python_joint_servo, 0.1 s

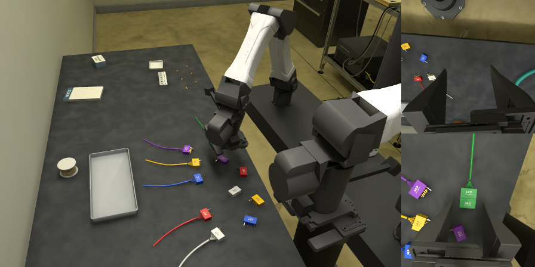R joints 36 27 108 57 107 -57, 341 -202 47, 1 -35 -94, -100 -8 2, 50. L joints -1 6 93 83 87 3, 307 295 205, -2 -5 -100, -8 100 -5, 75. Camera 665 611 736, -25 -75 -61, -95 31 0
right.servo_j([0.625, 0.474, 1.883, 0.995, 1.864, -0.999])
right.gripper.move(0.050)
left.servo_j([-0.021, 0.096, 1.617, 1.453, 1.522, 0.054])
left.gripper.move(0.075)

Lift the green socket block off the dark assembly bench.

right.servo_j([0.639, 0.494, 1.911, 0.947, 1.866, -0.988])
